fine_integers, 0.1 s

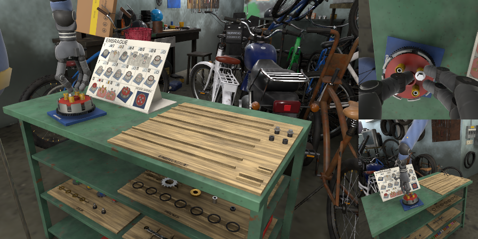R 770 164 112, 1 0 -100, 93 -37 0, 18, tips 0 -21 176, 15 19 178, -15 20 178. Base. Camera -170 -511 403, 90 24 -37, 25 -97 0
77014,16364,11167,25982,17644,101,1795,0,-2076,17631,1517,1949,17791,-1517,1990,17817,0,0,0

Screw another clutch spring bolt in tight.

77005,16194,10864,22680,21763,90,1782,0,-2082,17626,1517,1919,17781,-1517,1958,17806,-2,4,3
